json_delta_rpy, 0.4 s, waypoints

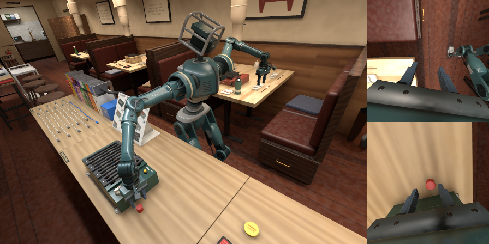R 238 -732 76, 1 0 -100, -6 -100 0, 50. L 223 536 222, -1 1 -100, -26 -97 0, 52. Base. Camera 788 -909 814, -62 57 -54, 72 69 -9

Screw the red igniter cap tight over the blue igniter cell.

{"right": {"position": {"x": -7.7, "y": -4.6, "z": -2.2}, "rotation": {"roll": 0.0, "pitch": 0.5, "yaw": 2.9}}, "left": {"position": {"x": 0.1, "y": 0.1, "z": -0.1}}, "base": {"forward": -0.1, "left": 0.0, "turn_left": 0.0}}
